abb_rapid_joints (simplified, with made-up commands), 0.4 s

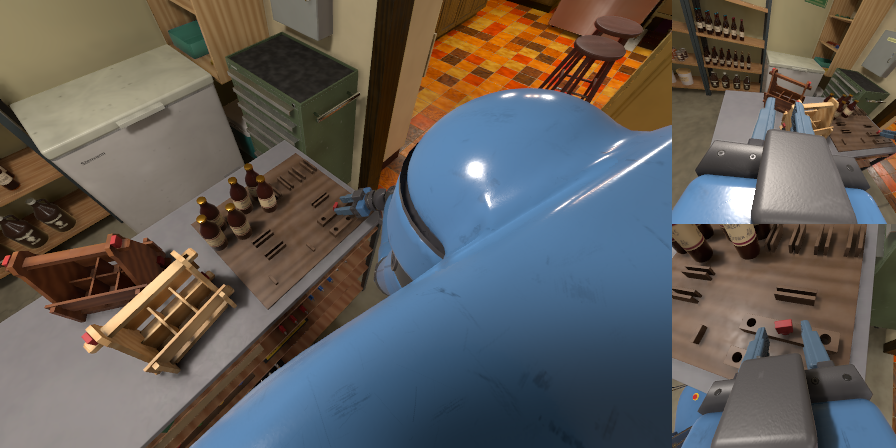R joints 57 13 66 56 -76 -93, 480 -497 60, 75 33 -57, 40 -92 0, 47. L joints 96 -6 143 100 -109 -40, 269 403 445, 96 -24 -13, -24 -97 5, 26. Torso joints 826. Base. Camera 78 -50 878, 37 -39 -84, -72 -69 0
T_ROB_R: MoveAbsJ [56.7,13.3,65.7,56.3,-75.9,-93.4], v10, fine, tool0;
T_ROB_R: g_MoveTo 47.3;
T_ROB_L: MoveAbsJ [95.9,-5.9,143.2,99.9,-108.9,-39.5], v10, fine, tool0;
T_ROB_L: g_MoveTo 26.1;
Set_torso [826.0];
Set_base [0.0,0.0,0.0];

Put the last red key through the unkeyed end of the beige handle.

T_ROB_R: MoveAbsJ [55.2,14.8,62.4,56.8,-74.3,-94.8], v40, fine, tool0;
T_ROB_L: MoveAbsJ [96.0,-5.9,143.1,100.0,-108.9,-39.5], v10, fine, tool0;
Set_base [0.1,0.2,0.0];
